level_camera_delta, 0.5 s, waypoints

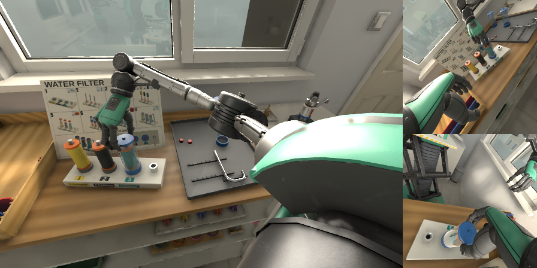R -223 366 395, 0 100 1, -35 1 -94, 52, tips 14 13 124, 24 79 126, 6 79 125, -10 40 66, -21 39 60. L -438 281 129, 1 100 0, -16 0 -99, 50, tips 15 -14 124, 21 -79 125, 4 -79 125, -12 -80 122, -27 -82 109. Base. Head -45 37. Camera 541, 3 64 77, 100 -5 0

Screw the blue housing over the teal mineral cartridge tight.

R503500500500616500483t504520497i498490499m500491498r500500495l501501495 L502498501500500500499t500500500i500500500m500499500l500499500 B500500500
